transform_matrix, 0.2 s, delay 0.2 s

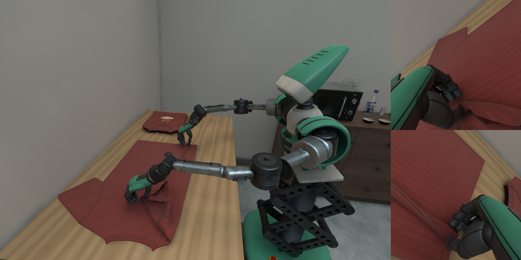R 653 -120 829, -15 -1 -99, 99 -1 -15, 17, tips 14 30 124, 21 62 125, 4 62 125, -12 63 122, -28 64 109. L 760 365 827, 9 -2 -100, -100 -1 -9, 18, tips 15 -30 124, 21 -62 125, 4 -63 125, -12 -62 122, -28 -64 110. Base. Camera 481 982 1434, 10 -90 -42, -99 -13 4
right matrix: 0.006 0.989 -0.148 0.653 1.000 -0.008 -0.011 -0.120 -0.012 -0.148 -0.989 0.829; gripper: 0.017; thumb: 0.014 0.030 0.124; index: 0.021 0.062 0.125; middle: 0.004 0.062 0.125; ring: -0.012 0.063 0.122; little: -0.028 0.064 0.109
left matrix: 0.005 -0.996 0.092 0.760 -1.000 -0.006 -0.018 0.365 0.018 -0.092 -0.996 0.827; gripper: 0.018; thumb: 0.015 -0.030 0.124; index: 0.021 -0.062 0.125; middle: 0.004 -0.063 0.125; ring: -0.012 -0.062 0.122; little: -0.028 -0.064 0.110
base: 0.000 0.000 0.000

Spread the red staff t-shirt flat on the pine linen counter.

right matrix: 0.007 0.999 -0.047 0.660 1.000 -0.007 -0.007 -0.120 -0.007 -0.047 -0.999 0.828; gripper: 0.026; thumb: 0.015 0.026 0.124; index: 0.021 0.066 0.125; middle: 0.004 0.067 0.125; ring: -0.012 0.067 0.122; little: -0.028 0.069 0.109
left matrix: 0.008 -0.992 0.126 0.766 -1.000 -0.010 -0.015 0.365 0.017 -0.125 -0.992 0.826; gripper: 0.025; thumb: 0.015 -0.028 0.124; index: 0.021 -0.066 0.126; middle: 0.004 -0.066 0.125; ring: -0.013 -0.067 0.122; little: -0.028 -0.068 0.110
